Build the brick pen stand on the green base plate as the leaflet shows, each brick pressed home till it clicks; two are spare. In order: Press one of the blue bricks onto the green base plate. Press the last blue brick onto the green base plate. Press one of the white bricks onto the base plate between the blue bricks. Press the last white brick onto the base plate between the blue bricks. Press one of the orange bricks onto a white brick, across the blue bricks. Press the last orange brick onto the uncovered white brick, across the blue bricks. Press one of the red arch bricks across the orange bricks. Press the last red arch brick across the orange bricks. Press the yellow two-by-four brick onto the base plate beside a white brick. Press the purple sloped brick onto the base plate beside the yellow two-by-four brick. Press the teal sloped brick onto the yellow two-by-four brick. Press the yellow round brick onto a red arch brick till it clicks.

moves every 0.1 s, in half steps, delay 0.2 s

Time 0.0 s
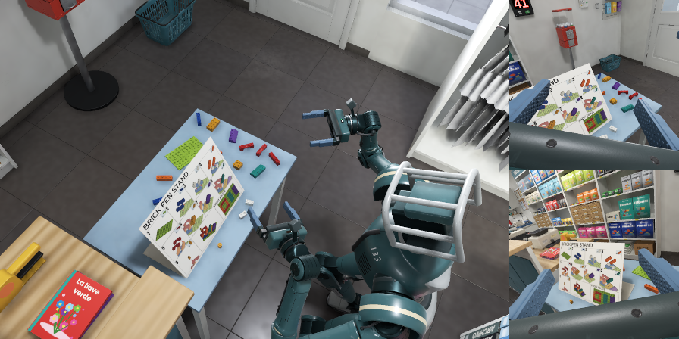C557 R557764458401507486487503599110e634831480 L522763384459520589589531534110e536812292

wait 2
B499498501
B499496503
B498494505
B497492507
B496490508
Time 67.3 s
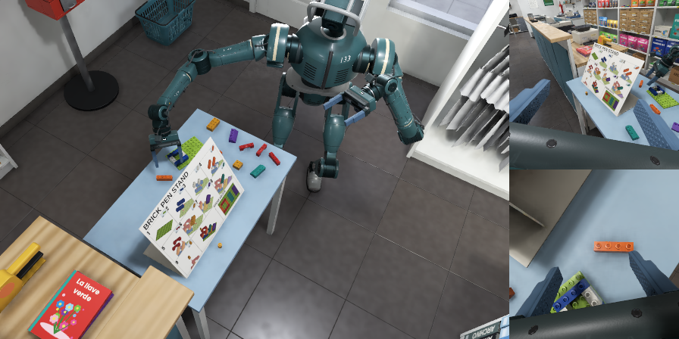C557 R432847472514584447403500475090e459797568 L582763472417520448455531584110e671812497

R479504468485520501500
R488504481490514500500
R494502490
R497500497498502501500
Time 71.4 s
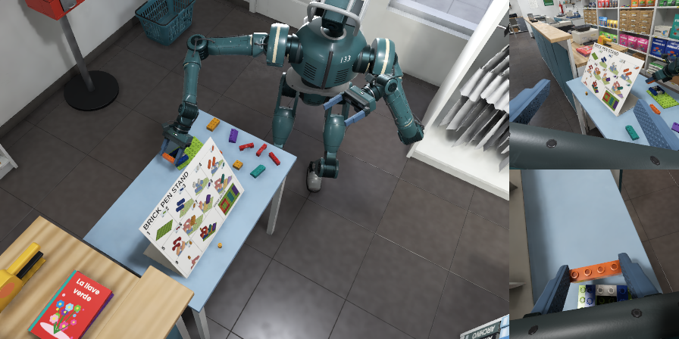C557 R431846480460574446419500559062e457790583 L582763472417520448455531584110e671812497

R502522509500510500500
hold
R500506498
hold
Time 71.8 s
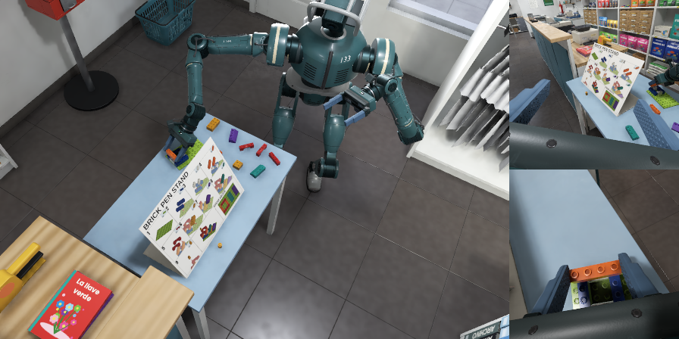C557 R433849485452574453430500571062e457790584 L582763472417520448455531584110e671812497

R500500500
hold
R500502500
R500504498
R500504498
hold
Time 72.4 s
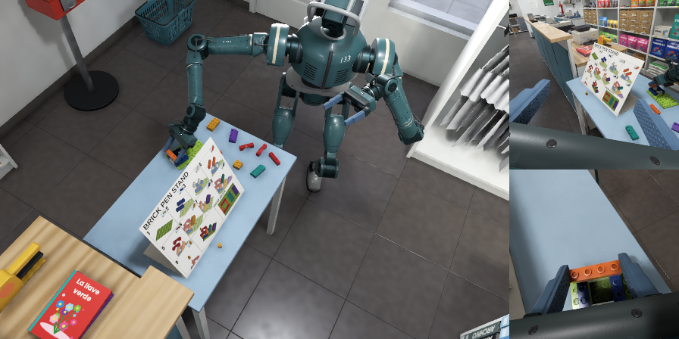C557 R433850485452574453430500571062e457790583 L582763473417520448455531584110e671812497

hold
R500504500
R500508500
R500508502
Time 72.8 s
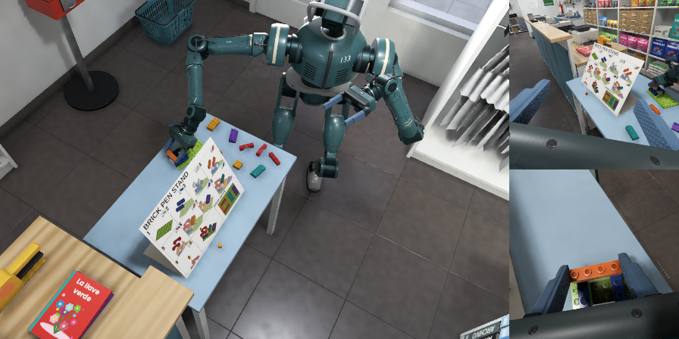C557 R433850484452574453430500571062e457791583 L582763472417520448455531584110e671812497

R498506501
R498510500
R499516498502500499500
R499522498503500497500
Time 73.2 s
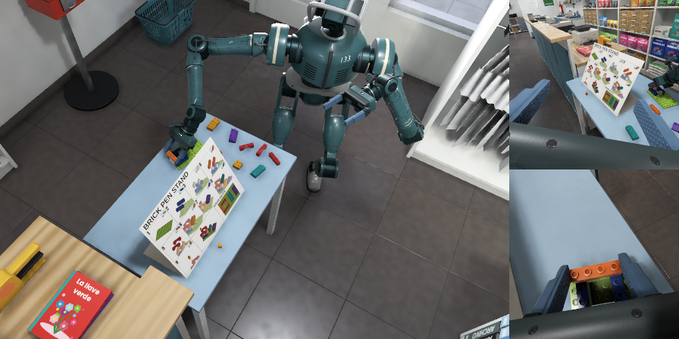C557 R433851484452574453430500571062e457791583 L582763473417520448455531584110e671812497

R497526497
hold
hold
R498518500
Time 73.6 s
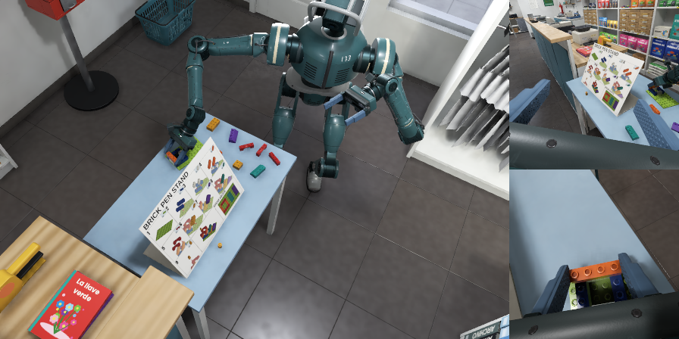C557 R432852484452574453430500571062e457792582 L583763473417520448455531584110e671812497

R500512500
R502506500500500500500
R501502502
hold
hold
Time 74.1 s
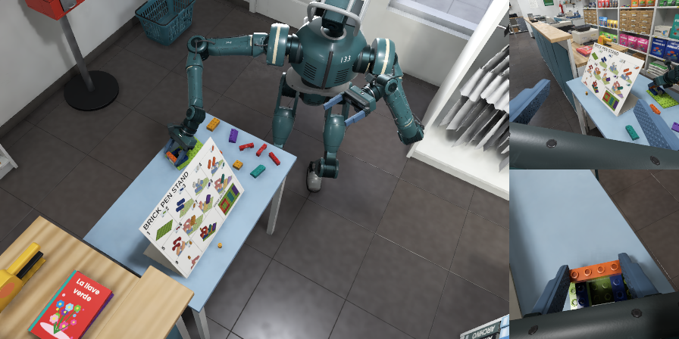C557 R432852484452574453430500571062e457792583 L582763472417520448455531584110e671812497

hold
R500502500500500500510
hold
R500498498
hold
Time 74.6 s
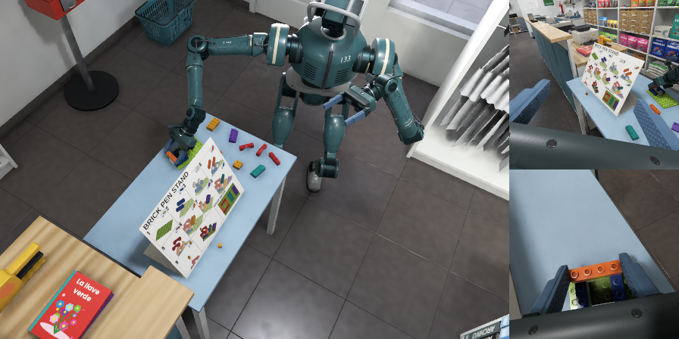C557 R432853485452574453430500571069e457791583 L582763472417520448455531584110e671812497

R500486498
R500466498
R498452491500492500500
R495454480502478499500
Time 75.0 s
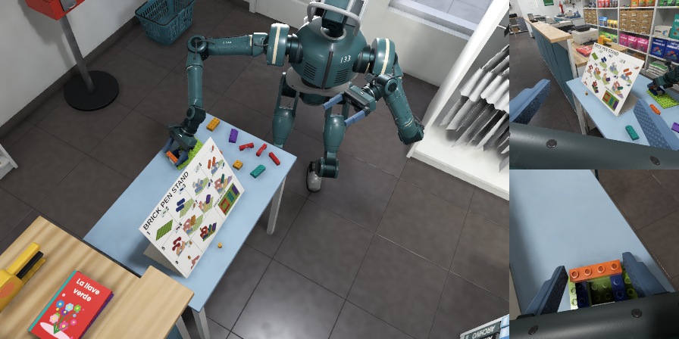C557 R433852484452574453430500571072e457791583 L582763472417520448455531584110e671812497

R490466467502466499503
R486476457500462498500
R494488455500462498500
R508494459500462500500
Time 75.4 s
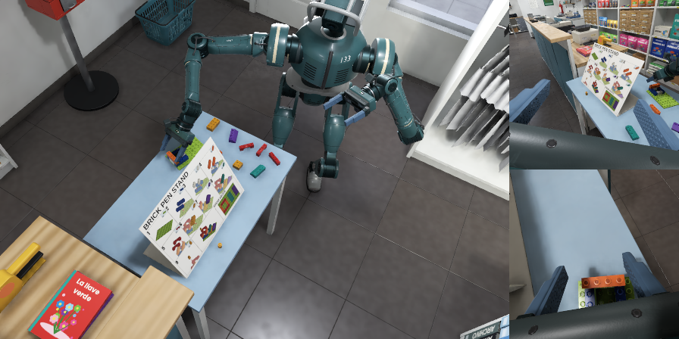C557 R432843481458575449423500564072e456789583 L582763473417520448455531584110e671812497

R527500474500464500504
R541504493500464500500
R549508510502462500500
R553510517502462500500
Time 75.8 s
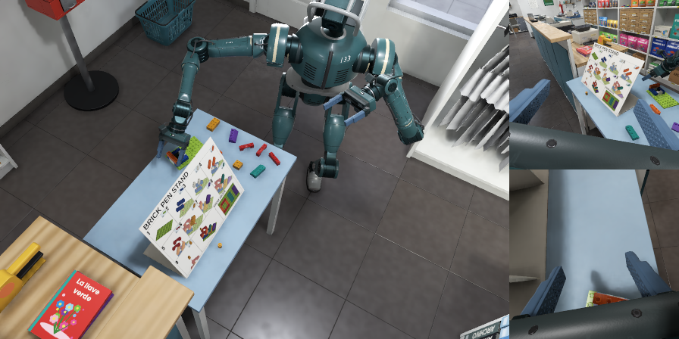C557 R433841472476575439407500537079e457791580 L582763472417520448455531584110e671812497

R555510518502462499504
R553508517502462499500
R553508521502462500500
R553508521500462500500
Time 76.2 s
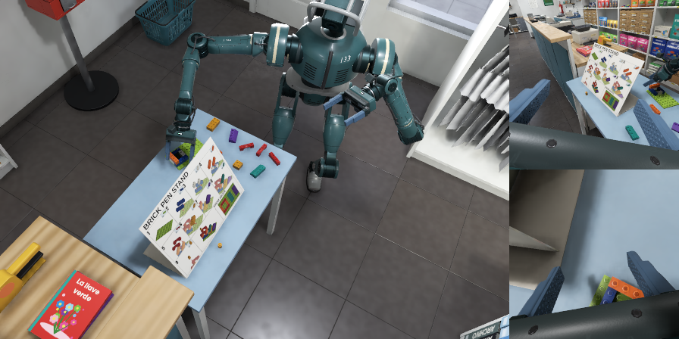C557 R444843475493576435401500510083e456789584 L582763472417520448455531584110e671812497

R550508522502464499504
R550510522502464499500
R550508522502462500500
R552508525502462500500
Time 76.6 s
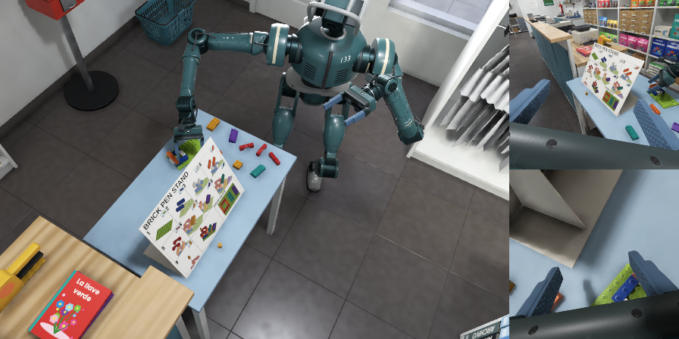C557 R455844480511577437401500483087e456786588 L582763473417520448455531584110e671812497

R552508525502462500500
R551510527502462500500
R550508524502462500503
R547508526502462500500
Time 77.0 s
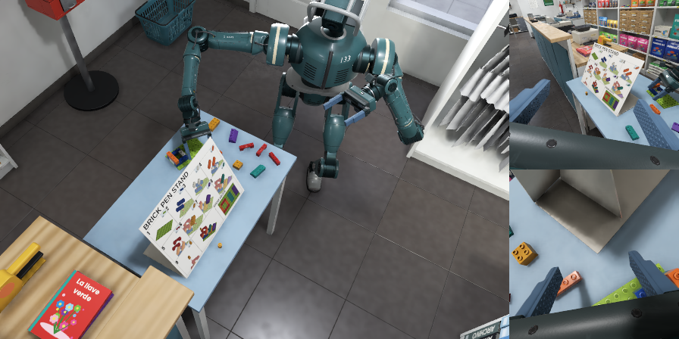C557 R466846485527578443410500457087e457785589 L582763472417520448455531584110e671812497

R546508523502466500500
R538508520502472500500
R527504515500480500500
R513502507500488500500
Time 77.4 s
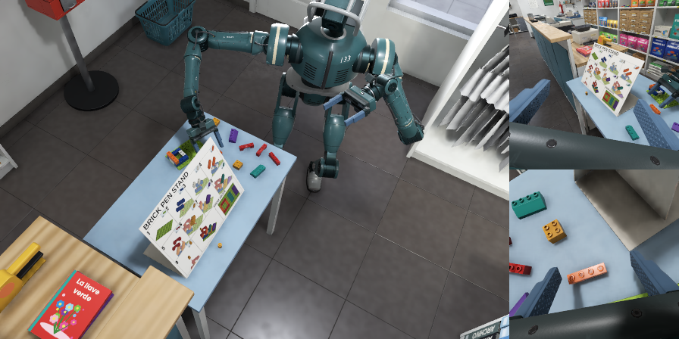C557 R476848491540579453424500435090e457785589 L582763472417520448455531584110e671812497

R505502505
hold
R500500500
hold
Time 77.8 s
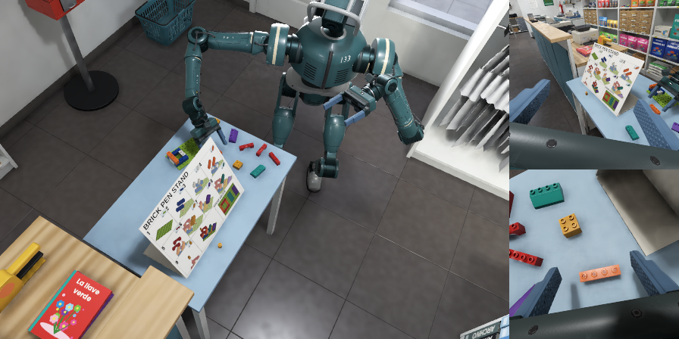C557 R479848493545579458431500427090e457786589 L582763473417520448455531584110e671812497

hold
R498520500500500500491
R496538499500500500488
R496544499
R498534500
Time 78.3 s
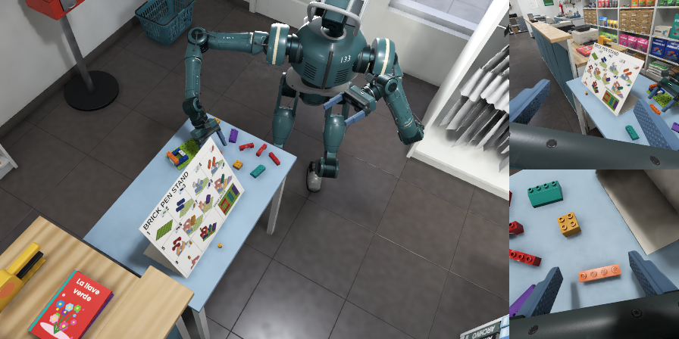C557 R479851493545579458431500427083e457786588 L582763473417520448455531584110e671812497

R500526500
R500518500
R500510500
hold
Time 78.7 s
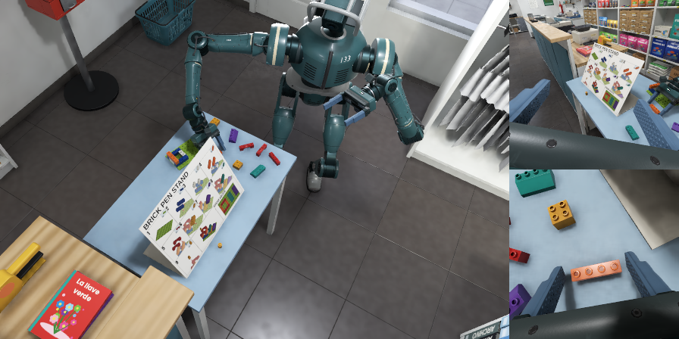C557 R479858493545579458431500427078e457789587 L582763472417520448455531584110e671812497

hold
R500500500500500500476
hold
hold
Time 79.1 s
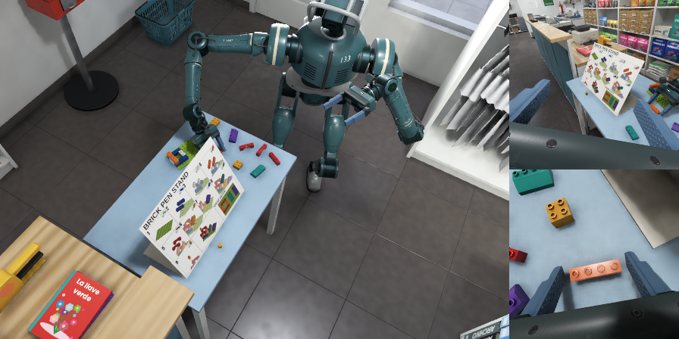C557 R479859493545579458431500427078e457789586 L582763472417520448455531584110e671812497

hold
hold
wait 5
R498480500502502500500
R496462501503506503500
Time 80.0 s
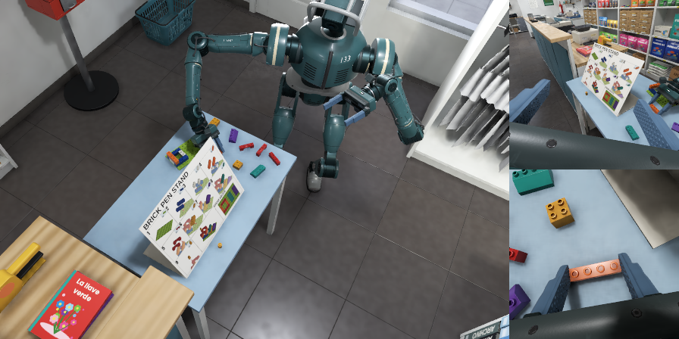C557 R479859493545579458431500427062e457789586 L582763472417520448455531584110e671812497

R487448501506518508500
R479448503512528509500
R466450506514534510500
R454454510514536510500
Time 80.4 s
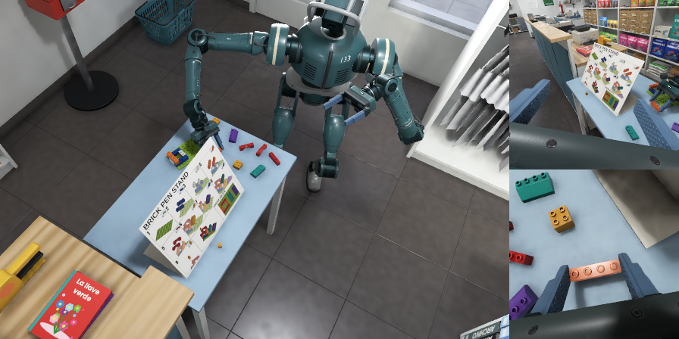C557 R478852493540581457427500432062e457786588 L582763472417520448455531584110e671812497

R447460514515536508500
R440464516515536508500
R432470516513538505500
R430476518511538505500e500496510
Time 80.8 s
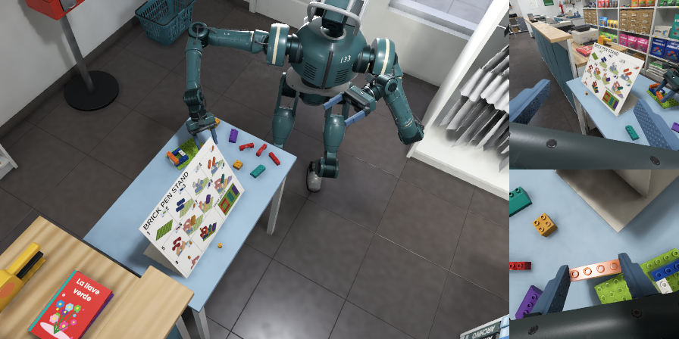C557 R469842495523588458412501453062e457782592 L582763473417520448455531584110e671812497

R425478519509538504500e500500510
R423478520508538502500
R419478521504538501500
R419478521502538500500
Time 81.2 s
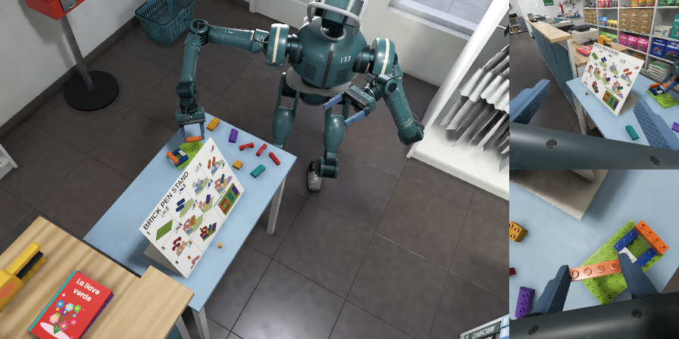C557 R454837498509592461402500479062e457780594 L582763472417520448455531584110e671812497

R415476520500540500500
R413476520496540501500
R409478517493540502500
R417484511491538504500
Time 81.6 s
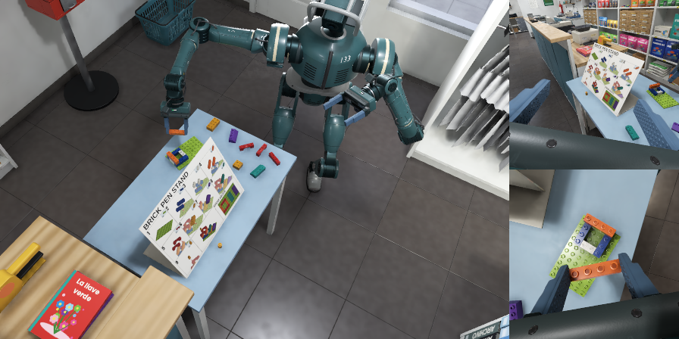C557 R436832502498592462400501507062e458779596 L582763473417520448455531584110e671812497

R465506490490536506500
R520526470488538507500
R559536461486536507500
R569538461486534509500
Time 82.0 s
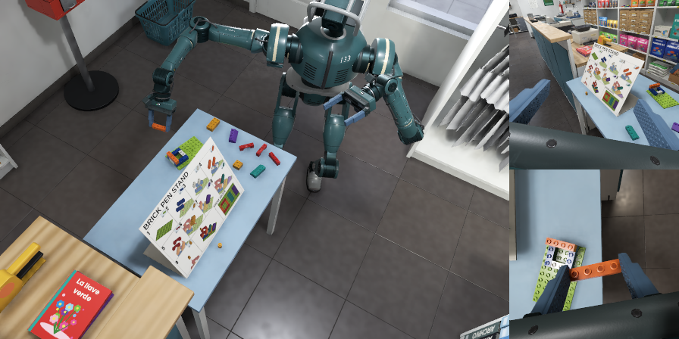C557 R421829504485590459406500535062e458779596 L582763473417520448455531584110e671812497

R571546464486536509500
R563554468486534509500
R543556477487528509500
R522552487490522508500
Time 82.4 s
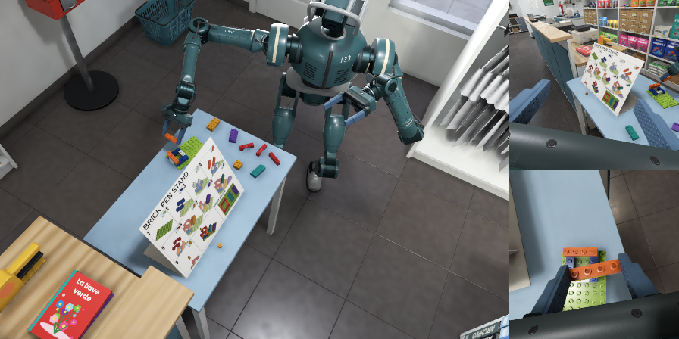C557 R435838496468584456419499558062e457780594 L582763473417520448455531584110e671812497

R509538496495514505500
R502524500
R500512500
hold
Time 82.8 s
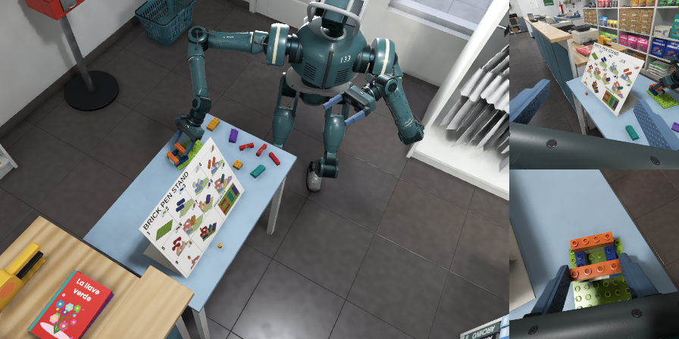C557 R441848493456579456429500571062e457785589 L582763472417520448455531584110e671812497

hold
hold
R499502504
R501504504
hold
